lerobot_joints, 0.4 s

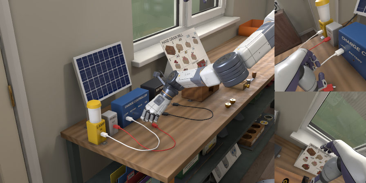R joints 121 7 -96 77 -95 82 -109, 592 61 511, 0 0 -100, 100 0 0, 96, tips 15 -12 123, 21 106 124, 4 106 125, -13 107 122, -28 104 102. L joints 18 68 -44 92 22 -67 132, 494 556 53, 35 -3 -93, -3 -100 3, 8, tips 18 -31 106, 18 -63 108, 6 -44 74, -10 -40 66, -21 -39 59. Torso joints 795. Base. Camera -375 1526 751, 64 -66 -39, -73 -68 -4
{"right_j1.pos": 120.8, "right_j2.pos": 7.1, "right_j3.pos": -95.9, "right_j4.pos": 77.3, "right_j5.pos": -94.5, "right_j6.pos": 82.1, "right_j7.pos": -109.1, "right_grip.pos": 100, "right_thumb_x.pos": 15.0, "right_thumb_y.pos": -12.0, "right_thumb_z.pos": 123.1, "right_index_x.pos": 21.1, "right_index_y.pos": 105.6, "right_index_z.pos": 124.2, "right_middle_x.pos": 4.0, "right_middle_y.pos": 106.3, "right_middle_z.pos": 125.3, "right_ring_x.pos": -12.5, "right_ring_y.pos": 106.7, "right_ring_z.pos": 121.6, "right_little_x.pos": -28.1, "right_little_y.pos": 104.4, "right_little_z.pos": 102.2, "left_j1.pos": 17.5, "left_j2.pos": 67.7, "left_j3.pos": -44.3, "left_j4.pos": 91.7, "left_j5.pos": 22.0, "left_j6.pos": -67.0, "left_j7.pos": 132.1, "left_grip.pos": 8, "left_thumb_x.pos": 17.6, "left_thumb_y.pos": -30.6, "left_thumb_z.pos": 106.4, "left_index_x.pos": 17.8, "left_index_y.pos": -63.3, "left_index_z.pos": 107.8, "left_middle_x.pos": 6.2, "left_middle_y.pos": -43.7, "left_middle_z.pos": 73.9, "left_ring_x.pos": -10.1, "left_ring_y.pos": -40.2, "left_ring_z.pos": 65.7, "left_little_x.pos": -21.5, "left_little_y.pos": -38.6, "left_little_z.pos": 59.3, "t1.pos": 795.2, "forward.pos": 0.0, "left.pos": 0.0, "turn_left.pos": 0.0}

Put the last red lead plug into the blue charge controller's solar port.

{"right_j1.pos": 120.8, "right_j2.pos": 7.0, "right_j3.pos": -95.9, "right_j4.pos": 77.2, "right_j5.pos": -94.5, "right_j6.pos": 82.1, "right_j7.pos": -109.2, "right_grip.pos": 100, "right_thumb_x.pos": 14.9, "right_thumb_y.pos": -12.0, "right_thumb_z.pos": 123.1, "right_index_x.pos": 21.1, "right_index_y.pos": 105.6, "right_index_z.pos": 124.3, "right_middle_x.pos": 3.9, "right_middle_y.pos": 106.3, "right_middle_z.pos": 125.3, "right_ring_x.pos": -12.6, "right_ring_y.pos": 106.7, "right_ring_z.pos": 121.6, "right_little_x.pos": -28.1, "right_little_y.pos": 104.4, "right_little_z.pos": 102.2, "left_j1.pos": 5.3, "left_j2.pos": 73.1, "left_j3.pos": -45.4, "left_j4.pos": 99.3, "left_j5.pos": 7.0, "left_j6.pos": -54.5, "left_j7.pos": 146.4, "left_grip.pos": 8, "left_thumb_x.pos": 17.9, "left_thumb_y.pos": -30.2, "left_thumb_z.pos": 106.6, "left_index_x.pos": 17.7, "left_index_y.pos": -62.5, "left_index_z.pos": 108.2, "left_middle_x.pos": 6.7, "left_middle_y.pos": -44.0, "left_middle_z.pos": 74.7, "left_ring_x.pos": -10.1, "left_ring_y.pos": -40.1, "left_ring_z.pos": 65.8, "left_little_x.pos": -21.2, "left_little_y.pos": -38.7, "left_little_z.pos": 59.4, "t1.pos": 795.2, "forward.pos": 0.0, "left.pos": 0.0, "turn_left.pos": 0.0}
